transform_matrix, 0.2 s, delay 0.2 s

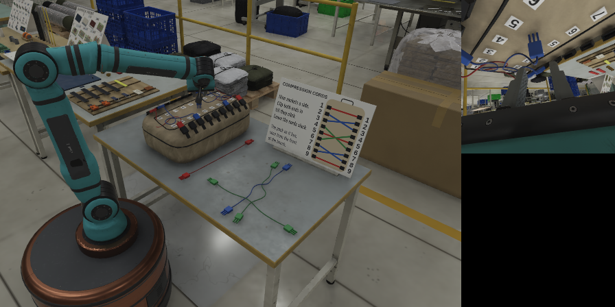R 561 140 229, 14 66 -73, -98 22 1, 34. Camera 107 -1217 884, 34 76 -56, 91 -41 0
matrix: -0.170 -0.976 0.138 0.561 -0.715 0.219 0.664 0.140 -0.678 0.014 -0.735 0.229; gripper: 0.034

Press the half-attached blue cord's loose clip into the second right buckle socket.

matrix: -0.156 -0.978 0.141 0.562 -0.708 0.210 0.674 0.153 -0.688 0.005 -0.725 0.191
